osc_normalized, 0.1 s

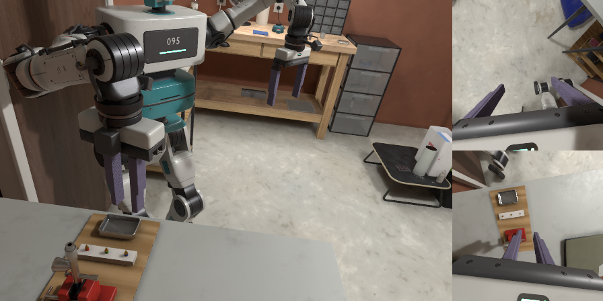R 571 -399 230, 0 0 -100, 91 42 0, 32. L 410 272 228, 0 0 -100, 0 -100 0, 128. Camera 990 -607 629, -58 62 -52, 68 72 10

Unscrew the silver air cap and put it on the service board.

[-0.014, -0.134, 0.000, -0.008, 0.005, -0.139, 0.50, 0.000, 0.000, 0.000, 0.000, 0.000, 0.000, -1.00]
